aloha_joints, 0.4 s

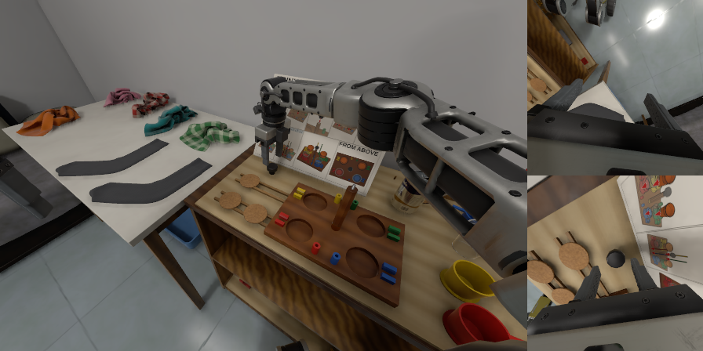R joints 93 12 -107 39 -75 82 -9, 611 -158 78, 0 0 -100, 57 -82 0, 54. L joints 135 70 -113 118 -68 100 -132, 345 300 244, 0 0 -100, 0 100 0, 110. Torso joints 342. Base. Head -13 41. Camera 122 -18 443, 73 -16 -66, -22 -98 0
[2.356, 1.219, -1.976, 2.068, -1.184, 1.746, -2.312, 1.00, 1.617, 0.204, -1.871, 0.676, -1.312, 1.431, -0.156, 0.49, 0.342, 0.000, 0.000, 0.000, -0.221, 0.721]

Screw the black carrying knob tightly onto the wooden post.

[2.356, 1.219, -1.976, 2.067, -1.184, 1.746, -2.313, 1.00, 1.613, 0.205, -1.872, 0.680, -1.317, 1.422, -0.162, 0.49, 0.342, 0.000, 0.000, 0.000, -0.221, 0.720]
